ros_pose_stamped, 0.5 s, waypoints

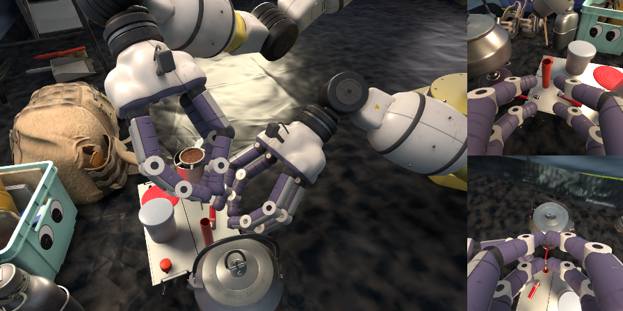R 969 -93 308, 0 65 -76, 100 0 -1, 0, tips 29 -12 234, 29 11 234, -29 14 235, -29 -11 234. L 897 -116 152, 83 -1 -56, 0 -100 0, 30, tips 29 28 235, 29 -28 234, -29 -28 234, -29 28 234. Camera 1086 210 652, -38 -64 -66, -83 55 -6
right_pose: {position: {x: 0.9694, y: -0.0930, z: 0.3081}, orientation: {x: -0.665, y: -0.663, z: -0.241, w: 0.245}}
right_gripper: {position: 0.0000}
right_thumb: {thumb_x: 0.0294, thumb_y: -0.0116, thumb_z: 0.2342}
right_index: {index_x: 0.0295, index_y: 0.0112, index_z: 0.2342}
right_middle: {middle_x: -0.0295, middle_y: 0.0136, middle_z: 0.2345}
right_ring: {ring_x: -0.0295, ring_y: -0.0114, ring_z: 0.2344}
left_pose: {position: {x: 0.8973, y: -0.1155, z: 0.1515}, orientation: {x: 0.883, y: -0.001, z: 0.470, w: 0.003}}
left_gripper: {position: 0.0299}
left_thumb: {thumb_x: 0.0295, thumb_y: 0.0278, thumb_z: 0.2347}
left_index: {index_x: 0.0295, index_y: -0.0277, index_z: 0.2344}
left_middle: {middle_x: -0.0295, middle_y: -0.0277, middle_z: 0.2344}
left_ring: {ring_x: -0.0295, ring_y: 0.0283, ring_z: 0.2344}

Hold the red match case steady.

right_pose: {position: {x: 0.9693, y: -0.0927, z: 0.3006}, orientation: {x: -0.666, y: -0.661, z: -0.244, w: 0.245}}
right_thumb: {thumb_x: 0.0294, thumb_y: -0.0097, thumb_z: 0.2334}
right_index: {index_x: 0.0295, index_y: 0.0093, index_z: 0.2329}
right_middle: {middle_x: -0.0295, middle_y: 0.0099, middle_z: 0.2331}
right_ring: {ring_x: -0.0295, ring_y: -0.0071, ring_z: 0.2326}
left_pose: {position: {x: 0.9114, y: -0.1167, z: 0.1480}, orientation: {x: 0.884, y: -0.002, z: 0.467, w: 0.005}}
left_gripper: {position: 0.0301}
left_thumb: {thumb_x: 0.0295, thumb_y: 0.0279, thumb_z: 0.2348}
left_index: {index_x: 0.0295, index_y: -0.0280, index_z: 0.2345}
left_middle: {middle_x: -0.0295, middle_y: -0.0280, middle_z: 0.2345}
left_ring: {ring_x: -0.0295, ring_y: 0.0278, ring_z: 0.2345}
